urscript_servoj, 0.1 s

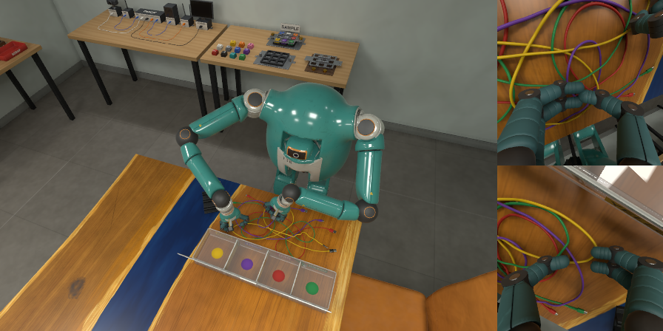R joints 73 61 -83 102 -93 62 -66, 414 -189 766, -10 18 -98, 51 -84 -20, 28, tips 0 -23 130, 12 22 130, -12 21 131. L joints 55 26 -58 112 57 -86 163, 318 -55 799, -5 -34 -94, -16 -92 34, 0, tips 0 7 129, 12 -3 130, -12 -3 130. Torso joints 468. Base. Camera 1056 182 2017, -60 -28 -75, -37 93 -4
servoj([1.2743, 1.0625, -1.4428, 1.7814, -1.6195, 1.0784, -1.1524]) # right
rq_move(199) # right
set_thumb([0.000, -0.023, 0.130]) # right
set_index([0.012, 0.022, 0.130]) # right
set_middle([-0.012, 0.021, 0.131]) # right
servoj([0.9675, 0.4453, -1.0182, 1.9578, 0.9968, -1.4940, 2.8535]) # left
rq_move(255) # left
set_thumb([0.000, 0.007, 0.129]) # left
set_index([0.012, -0.003, 0.130]) # left
set_middle([-0.012, -0.003, 0.130]) # left
set_torso([0.468])
set_base([0.000, 0.000, 0.0000])

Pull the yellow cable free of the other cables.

servoj([1.2705, 1.0603, -1.4433, 1.7692, -1.6152, 1.0773, -1.1613]) # right
rq_move(187) # right
set_index([0.012, 0.034, 0.135]) # right
set_middle([-0.012, 0.022, 0.131]) # right
servoj([0.9428, 0.4264, -1.0442, 1.9055, 0.9590, -1.4531, 2.8223]) # left
set_thumb([0.000, 0.005, 0.128]) # left
set_index([0.012, -0.002, 0.130]) # left
set_middle([-0.012, -0.003, 0.129]) # left
